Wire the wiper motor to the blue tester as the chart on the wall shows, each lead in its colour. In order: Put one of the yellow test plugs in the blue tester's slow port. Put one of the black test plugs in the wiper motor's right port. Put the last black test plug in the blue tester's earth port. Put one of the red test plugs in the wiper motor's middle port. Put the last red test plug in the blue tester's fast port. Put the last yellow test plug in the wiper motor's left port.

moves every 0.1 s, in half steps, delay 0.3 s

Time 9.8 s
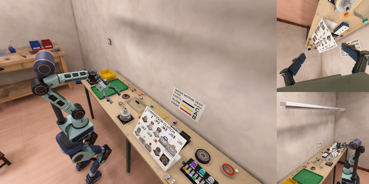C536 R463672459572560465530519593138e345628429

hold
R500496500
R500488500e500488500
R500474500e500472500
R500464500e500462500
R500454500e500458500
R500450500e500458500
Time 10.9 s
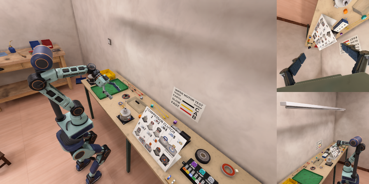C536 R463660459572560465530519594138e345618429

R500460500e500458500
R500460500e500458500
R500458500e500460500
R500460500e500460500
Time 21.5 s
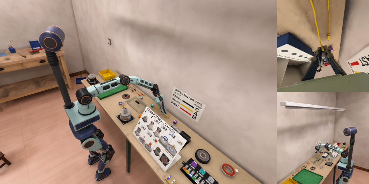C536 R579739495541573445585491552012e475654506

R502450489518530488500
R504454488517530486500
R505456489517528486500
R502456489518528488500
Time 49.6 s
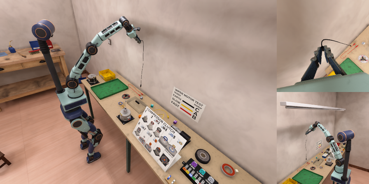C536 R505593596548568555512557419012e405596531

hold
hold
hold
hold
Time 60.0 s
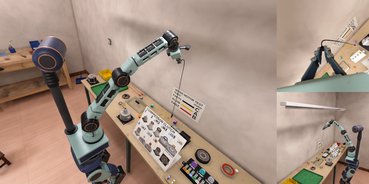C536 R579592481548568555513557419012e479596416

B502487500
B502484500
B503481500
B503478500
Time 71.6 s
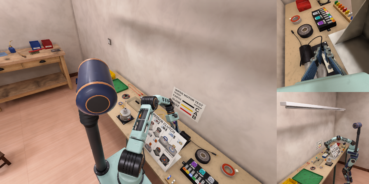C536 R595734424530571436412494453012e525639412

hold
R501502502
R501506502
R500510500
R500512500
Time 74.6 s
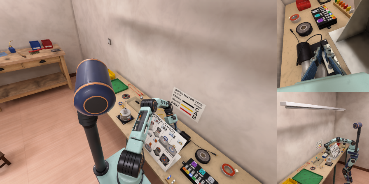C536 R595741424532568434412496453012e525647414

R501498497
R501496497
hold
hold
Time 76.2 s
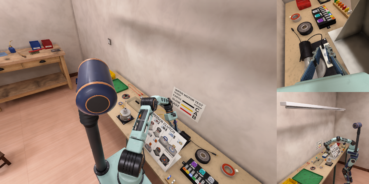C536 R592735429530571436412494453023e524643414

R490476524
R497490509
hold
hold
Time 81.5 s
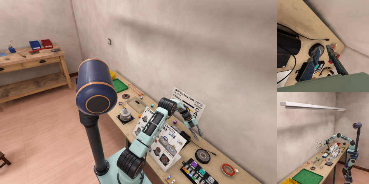C536 R639731415557570456581442512030e550631396

R522512490484472516500
R521514488484472516500
R519512489484474516500
R521512488484472516500
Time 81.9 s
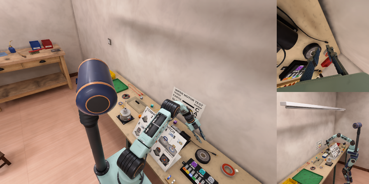C536 R644733413556571459582456536030e554632392

R521514488484472516500
R518516488484472516500
R518514488484472516500
R518512488484472516500
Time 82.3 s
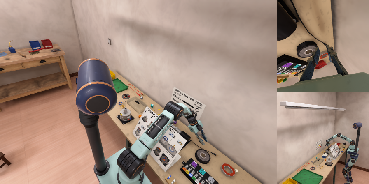C536 R649736410556573461577473558030e558633389

R518512488485474513500
R515510490486478512500
R511508495491484508500
R505504497496492505500
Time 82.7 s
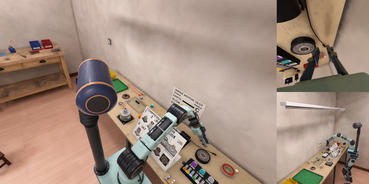C536 R653739407554576464565490576030e563635385

hold
hold
hold
R521512485500506500500
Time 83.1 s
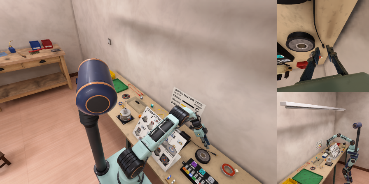C536 R655741406554577465555500583030e565636383

R543524471500512500500
R553532464500514500500
R548532467499512498500
R535534476499508498500
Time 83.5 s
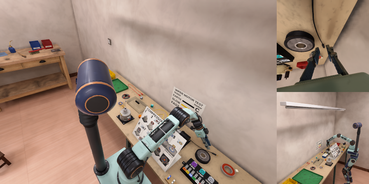C536 R657742405553577464556500583030e566638383

R521534485
R510528493
R503522498
hold
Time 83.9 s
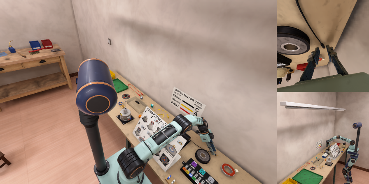C536 R667750397549577458564501577030e572651381

R500508500
hold
hold
R500508500501500502490
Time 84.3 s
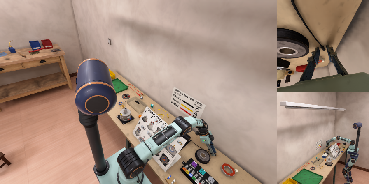C536 R668753397550576459564500577030e573655381

R500508500501500502490
R500508500500500500490
R499508498500500500490
R499508498500500500490
R500506500501500502492
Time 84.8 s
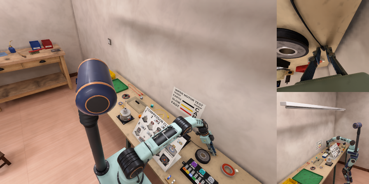C536 R668753397549576459564500577020e573655381

R500506500501498502494
R498506501500498500494
R498494501500500500494
R499472503
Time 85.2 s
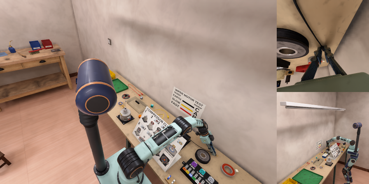C536 R668753397549576459564500577012e573655381

R497442502506506498500
R491418504511516495500
R483406507514522493500
R473404514515526494500e482432488
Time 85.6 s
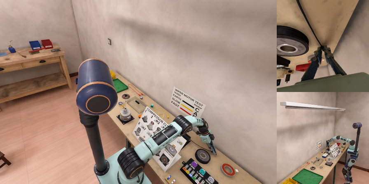C536 R668749397550576459564499577012e572653381

R465402517516530491500e479434490
R461404514516532491500
R458408517516532491500
R456410518518532490500
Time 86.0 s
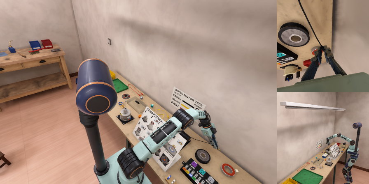C536 R663729399547578460576487564012e569638379

R454412517518530490500
R452412518518530490500
R450414519518530490500
R451418517516530491500
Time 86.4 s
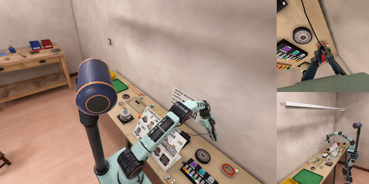C536 R654708403544580460587473542012e562623377

R448418516516530491500
R445420516518530490500
R442422518518532490500
R441428516516530491500
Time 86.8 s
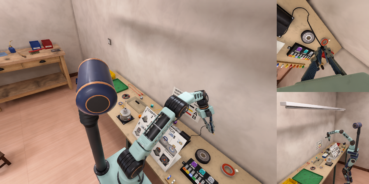C536 R644692406542582461591463521012e553611376

R439434520516530491500
R435436518518530490500
R433442519518530490500
R430448519516532491500
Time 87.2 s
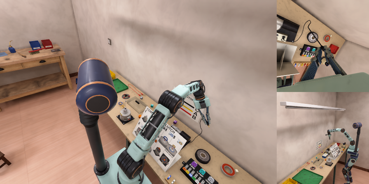C536 R630673410540584463588454491012e544602373

R427454521516532491500
R427460521516530491500
R426462519516530491500
R426466519516530491500
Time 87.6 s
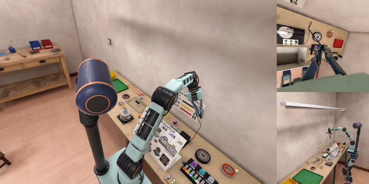C536 R615660415538586466579450465012e534595371

R436476520515526494500
R452484516511522495500
R472490509506514498500
R486496505503506501500
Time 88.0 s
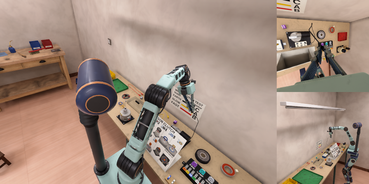C536 R598653419537587468565451442012e525590368

hold
hold
hold
hold
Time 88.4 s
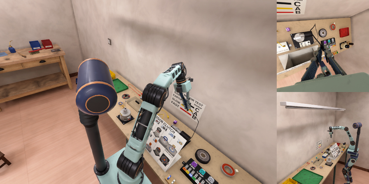C536 R593651421536588469559453434012e522589368

hold
R483496507505508497500
R463492513508516494500
R445490518512522492500
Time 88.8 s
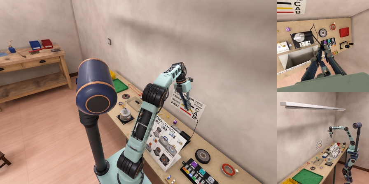C536 R593651421536588469559453434012e522589368

R438494523514528493500
R438500526516532491500
R440508529516532491500
R447522532516532491500
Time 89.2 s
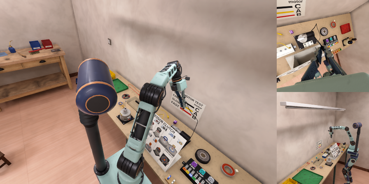C536 R584649424536588471547455424012e519588367

R455534533515532490500
R464548536515532490500
R471556539515532490500
R475566541515532490500
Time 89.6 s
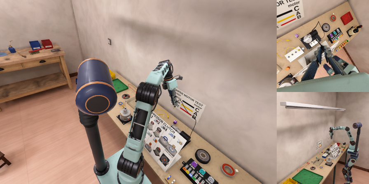C536 R573651430536589472527462412012e515587368

R478572542515530490500
R482580544517530489500
R484582547515530487500
R485588549514530485500
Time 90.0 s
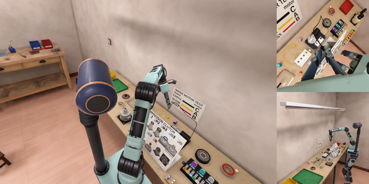C536 R566665439537589473498472404012e513590375

R486592551513528484500e498544557
R489592548512526482500
R489590548510524483500
R489590551508520480500
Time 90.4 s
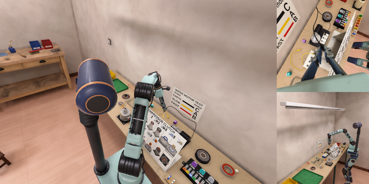C536 R562684450540588473474483405012e512597386

R490590553503516476500
R489584551499510474500
R487580548496506473500
R488572542495502475500
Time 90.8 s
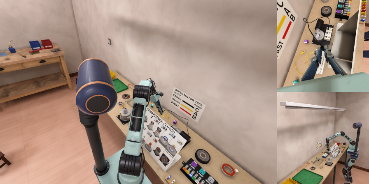C536 R560704461548583471456494410012e510611400

R489566534494500480500
R494554523495500486500
R497546517496500491500
R499542513497500492500
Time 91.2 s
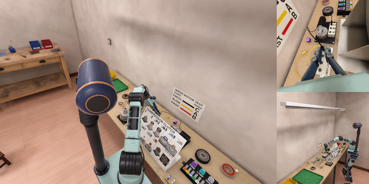C536 R557721471561571465451499413012e503634415

R500538510498498494500
R499522506
hold
R500500500
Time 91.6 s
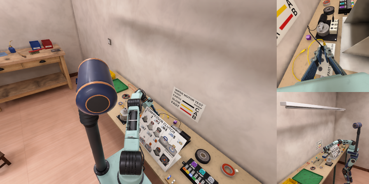C536 R557731475566566463451500413012e501652420

hold
hold
R504502499503500498500
R507506500507500495500
R506508501
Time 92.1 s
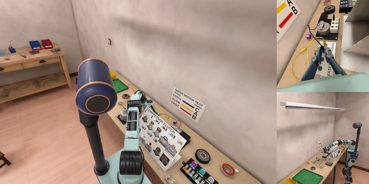C536 R557733475566565463451500413012e500655420

R501506502502500499500
R501508502
R500510500
R500514500
